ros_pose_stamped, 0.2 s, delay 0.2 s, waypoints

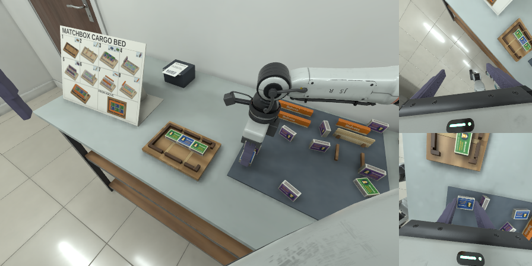R 393 -293 56, 0 0 -100, 65 -76 0, 51. L 492 239 307, 0 0 -100, 0 -100 0, 128. Base. Head -22 48. Camera 143 -30 525, 62 -25 -74, -37 -93 0
right_pose: {position: {x: 0.3928, y: -0.2931, z: 0.0561}, orientation: {x: 0.938, y: 0.347, z: 0.002, w: 0.000}}
right_gripper: {position: 0.0509}
left_pose: {position: {x: 0.4917, y: 0.2389, z: 0.3066}, orientation: {x: 1.000, y: 0.001, z: 0.000, w: 0.001}}
left_gripper: {position: 0.1280}
base: {forward: 0.0000, left: 0.0000, turn_left: 0.000}
head: {pan: -0.384, tilt: 0.839}

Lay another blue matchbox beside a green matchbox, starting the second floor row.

right_pose: {position: {x: 0.4208, y: -0.2505, z: 0.0961}, orientation: {x: 0.878, y: 0.479, z: -0.002, w: 0.000}}
right_gripper: {position: 0.0491}
left_pose: {position: {x: 0.4913, y: 0.2391, z: 0.3065}, orientation: {x: 1.000, y: 0.001, z: 0.000, w: 0.001}}
base: {forward: 0.0000, left: 0.0001, turn_left: 0.000}
head: {pan: -0.386, tilt: 0.840}
